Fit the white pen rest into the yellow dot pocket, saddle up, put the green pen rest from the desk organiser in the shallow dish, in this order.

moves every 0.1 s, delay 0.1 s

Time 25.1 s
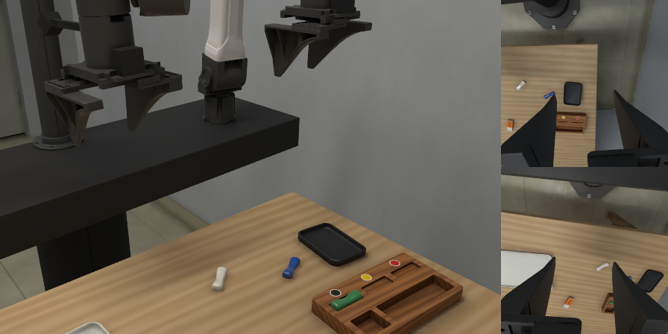C525 R453564399500600499571500570075 L517553445500600500571500570075

hold
R495500495 L498504496500499499500
R487500487 L495511489500497498500
R480500482 L491518480500494497500
R479499481 L488524472500491496487
R482498483 L485528466499489495500
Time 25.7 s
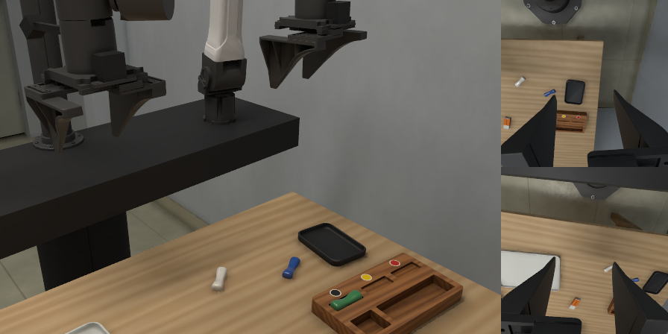C525 R447564394500600500572500570075 L514557440503600499567499574064

R485499484 L483531462498488495500
R489499489 L481532460498487494500
R494500495 L481533460498487494500
L481532459497487494500
L482532458497487494500
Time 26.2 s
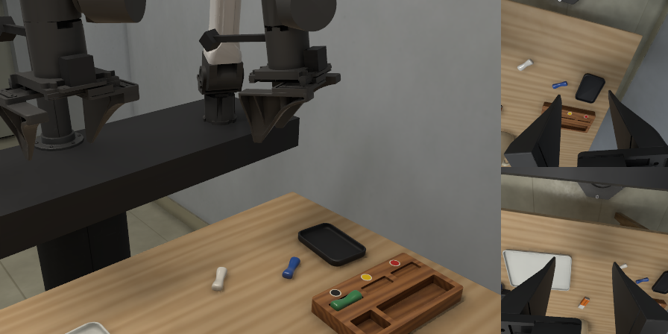C525 R442564388499600499571501570075 L506572420513599496549497587062

L482531458497487494500
L482531457497487494500
L482530459497488494500
L482531461497488494500
L483532465497488494500
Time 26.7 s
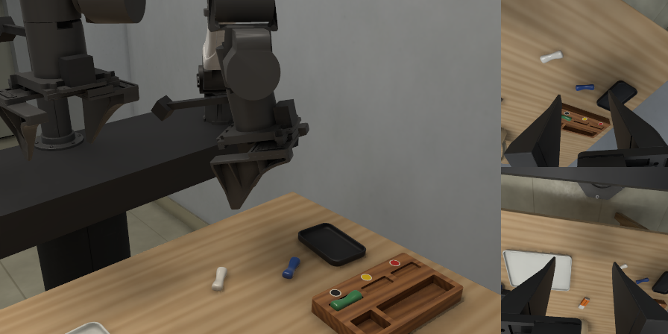C525 R442564389500600500571501570075 L497587400523597496529497596062

L485532470498490495500
L490531480499491496500
L494530490500493497500
L497526497500495497500
L499521499
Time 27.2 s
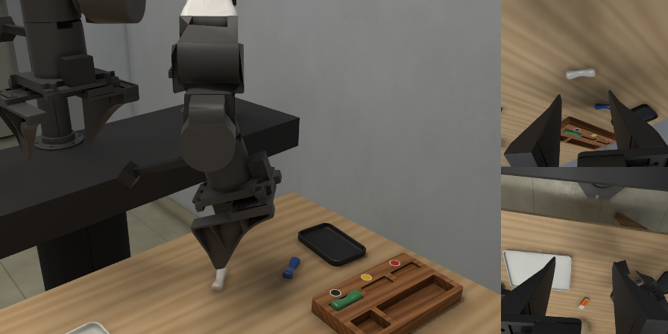C525 R442564389500600500571501570075 L492601390530595498513498599062

L500514500
hold
hold
hold
L498507501500500500500
L497510501
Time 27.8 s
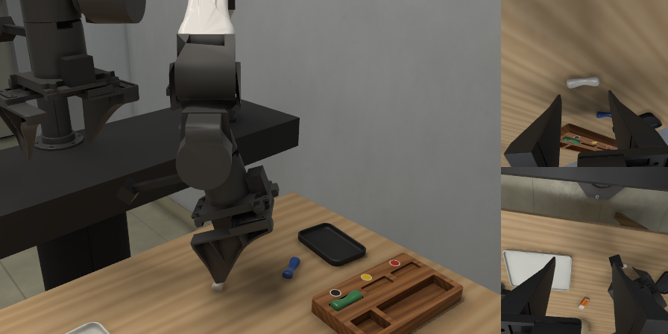C525 R442564389499600500571501570075 L492605390531595497512499599062

L498511501500500500500
L498510500499500500500
L498508500
L498507501
L498505500
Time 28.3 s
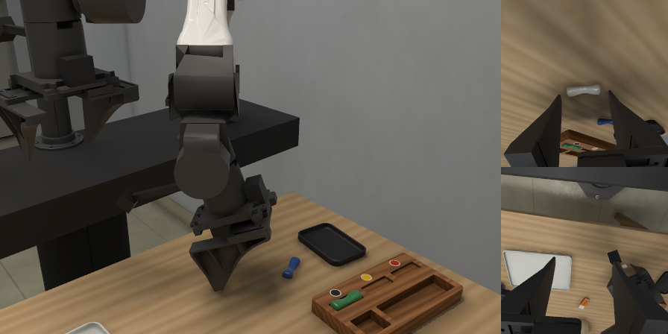C525 R442564389500600500571501570075 L491609390531595496512500599062

hold
L499503501500500500500
hold
hold
L498502500500500500480
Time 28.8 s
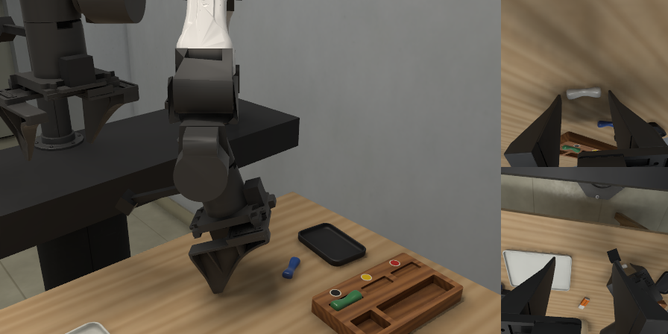C525 R442564389499600500571501570075 L491609390531595496512500599062

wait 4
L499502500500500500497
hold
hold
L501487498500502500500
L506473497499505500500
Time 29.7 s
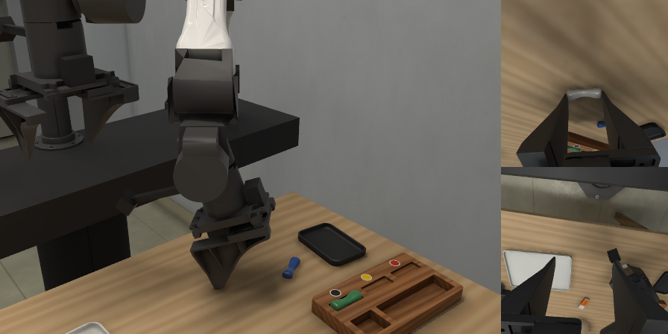C525 R442564389499600500571501570075 L491609390531595496512500599044

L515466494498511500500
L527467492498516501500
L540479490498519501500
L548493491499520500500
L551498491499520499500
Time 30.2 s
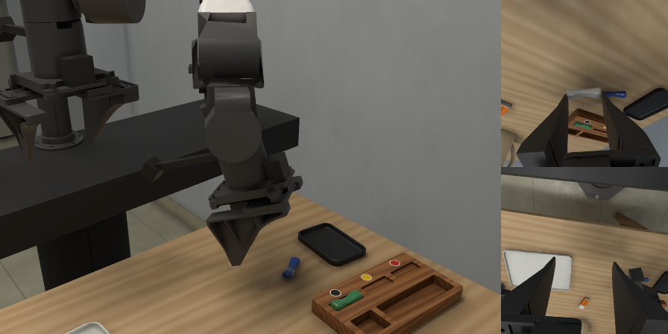C525 R442564389499600500571501570075 L501599388529595490532501595044

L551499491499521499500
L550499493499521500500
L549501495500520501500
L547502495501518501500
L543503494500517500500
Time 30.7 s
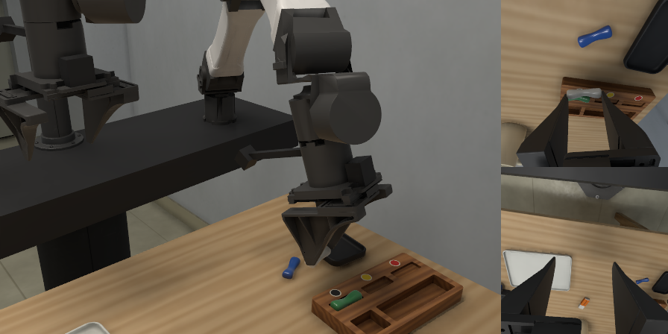C525 R442564388499600500571501570075 L526597384524595479563501578044

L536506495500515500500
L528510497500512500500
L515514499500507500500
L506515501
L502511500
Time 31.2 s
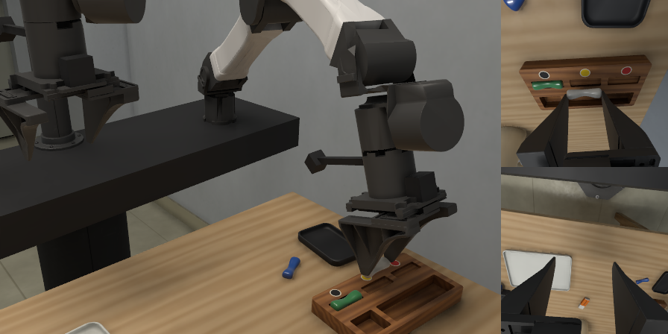C525 R442564389499600500571501570075 L541601382519595474579501561044

hold
hold
hold
L500498498495501498500
L500493496490502495500
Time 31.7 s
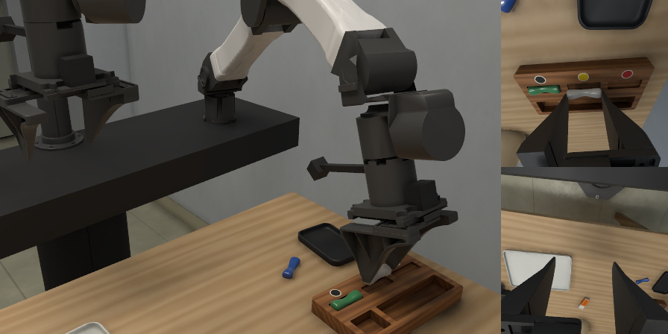C525 R442564389499600500571501570075 L542602382520594473579501561044

L500492498489501493500
L500493497489501493500
L500500498
L499506499
L498505499
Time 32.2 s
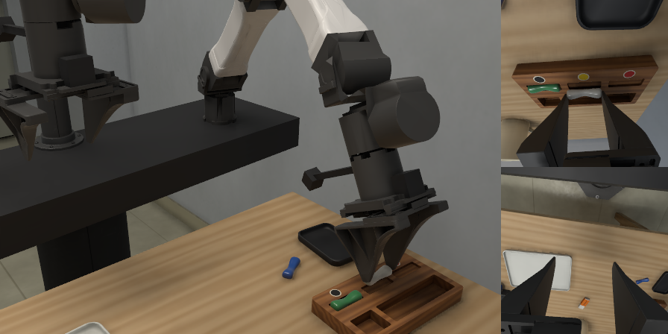C525 R442564388499600500571501570075 L542603382527588460580503560044

hold
L500500500
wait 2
L502501500
L505503500
L503504500
L502506501
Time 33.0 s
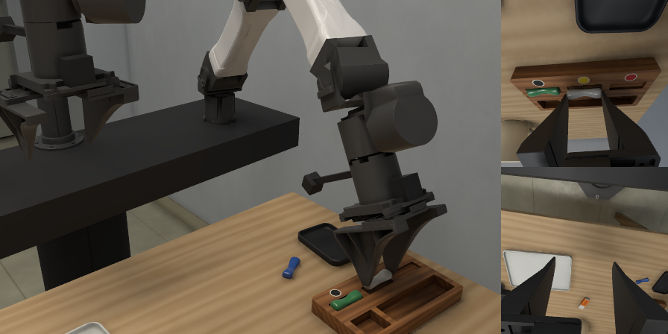C525 R442564389499600500571501570075 L542604382527587459580503559044

L501507501500499500500
L501508501
L502507502
hold
hold
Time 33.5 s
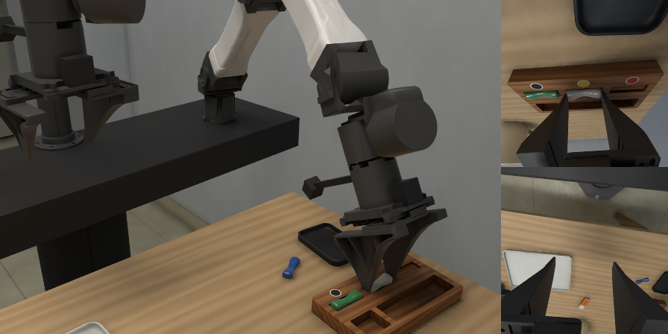C525 R442564389499600500571501570075 L542606382528587459580503560044

L501498501
L502493501500499500500
L502496501
L502501500500499500500
L502503501
L501504501
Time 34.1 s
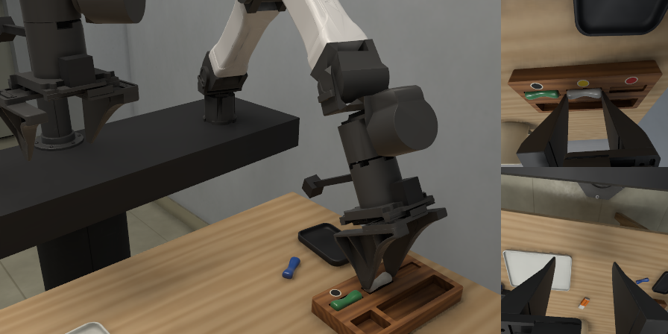C525 R442564388499600500571501570075 L542605382527587460580502560044

L501505501
hold
L501504502501499501500
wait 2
L502496501500499500500
L502490500499499500500
L501493500
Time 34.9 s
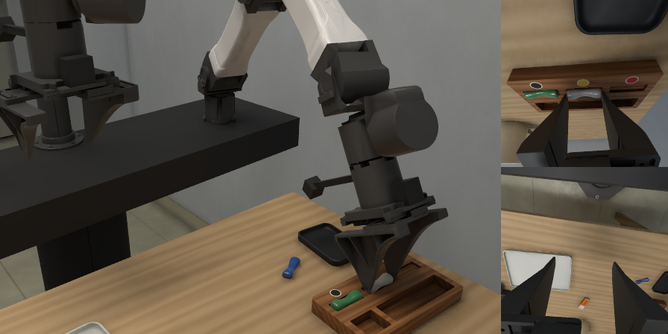C525 R442564388499600500571501570075 L543605382528587459580503560044

L502499501500500500500
L502503501
L500505501
L500506502
L501505503501499501500
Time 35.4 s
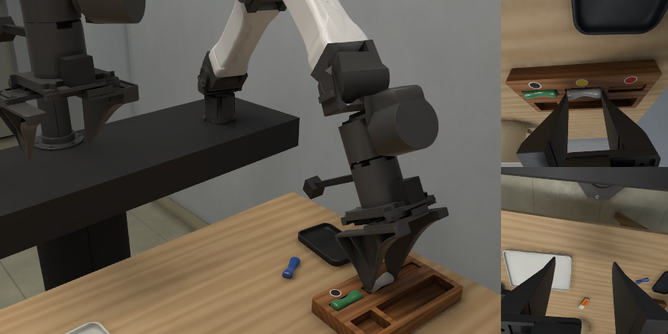C525 R442564388499600500571501570075 L543605382528587459580503560044

hold
hold
L498498500
L496494498500500500500
L498497499500500500500
L498502500
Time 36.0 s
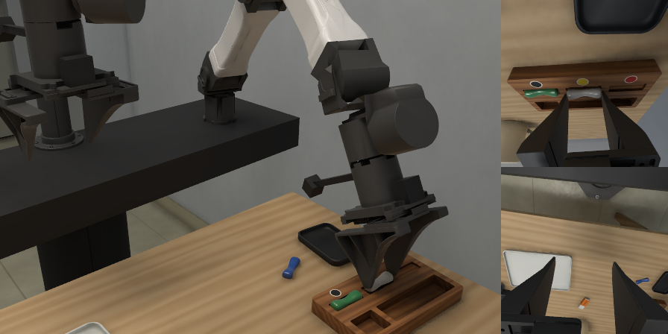C525 R442564389499600500571501570075 L542605381528587459580503560044

L498504500
L498505500501500500500
L498504500
L499505500
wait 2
L498505501500500501509
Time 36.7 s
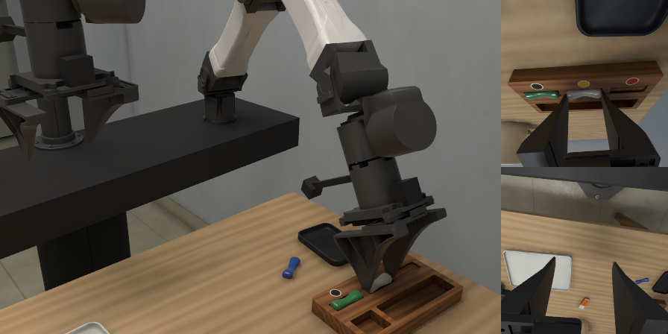C525 R442564388499600500571501570075 L542605381528587460580503560044

hold
hold
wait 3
L499496501502501502500
L499488499504501503500
L490484493505501504500
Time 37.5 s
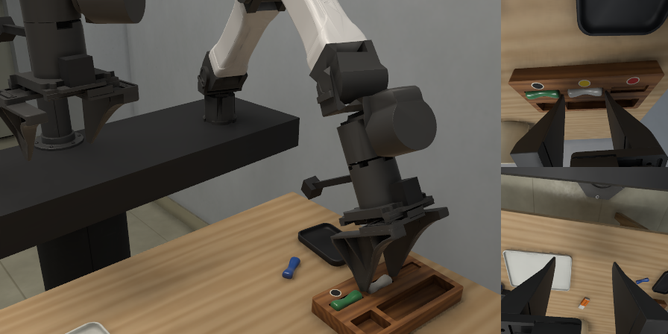C525 R442564388499600500571501570075 L542605382527588460580503560053

L483486488507500504500
L478492486508501505500
L477499485508501504500
L480504489507501504500
L484508492505501504500
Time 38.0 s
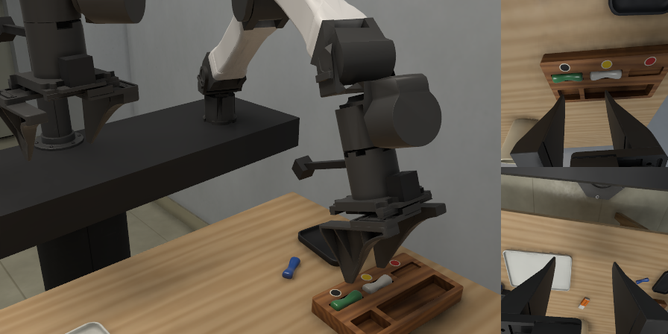C525 R442564388499600500571501570075 L535599376520593469581502559053

L491511496
L496512498
L499509499501500500500
L499506499
hold
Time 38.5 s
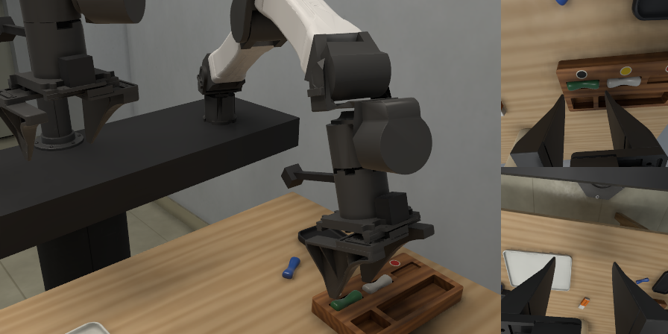C525 R442564388499600500571501570075 L531602374517595473581502559053

hold
L498506499
L498509499
L498510499
L498509500
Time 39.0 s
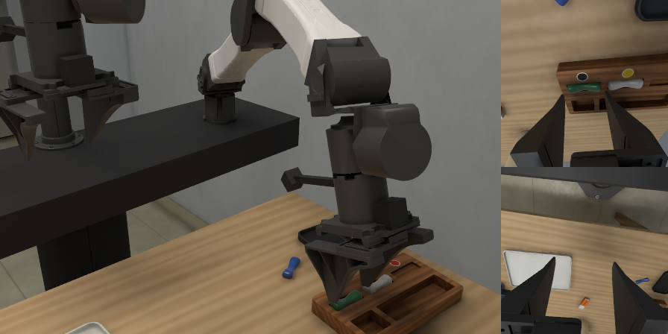C525 R442564388499600500571501570075 L531603373517595473581502558053

L498509500
L498509500
hold
hold
L499505500501500500489
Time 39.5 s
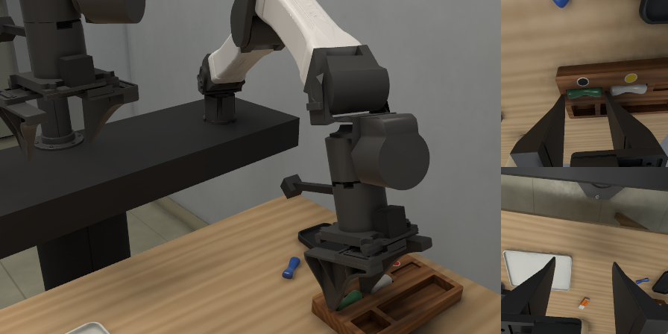C525 R442564388499600500571501570075 L530605373517595473581502558053

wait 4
L498505500
hold
hold
L499492499500499500500
L499480500499497499500
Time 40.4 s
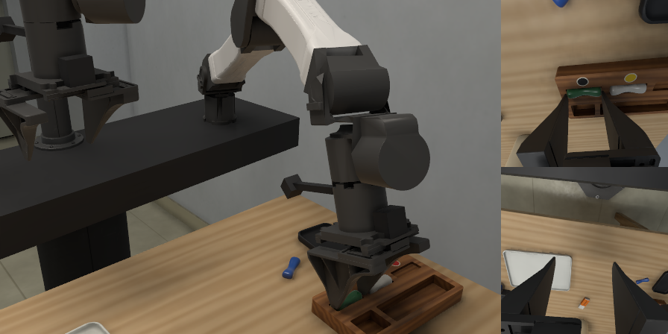C525 R442564388499600500571501570075 L531605373517595473581502559044

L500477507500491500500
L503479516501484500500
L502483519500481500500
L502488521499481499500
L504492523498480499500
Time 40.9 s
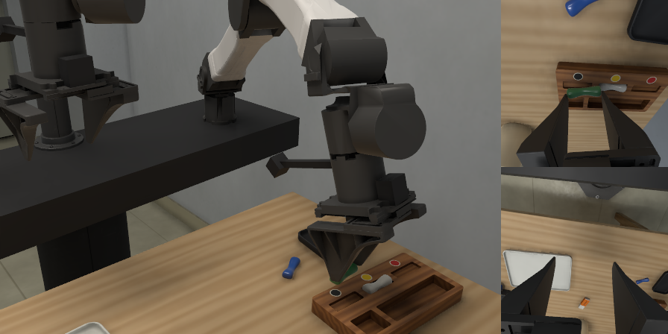C525 R442564388499600500571501570075 L531598379522595478567501574044

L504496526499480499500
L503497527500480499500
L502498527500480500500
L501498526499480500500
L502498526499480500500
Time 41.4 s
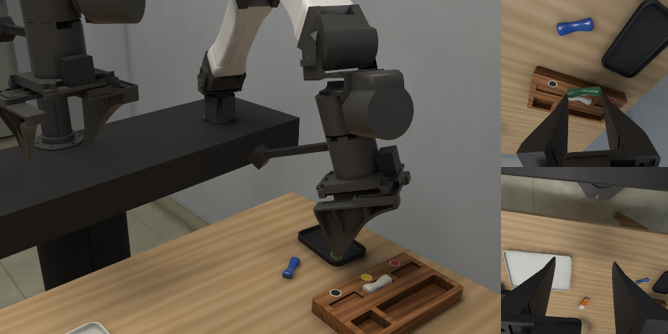C525 R442564388499600500571501570075 L532597392528595487538501592044

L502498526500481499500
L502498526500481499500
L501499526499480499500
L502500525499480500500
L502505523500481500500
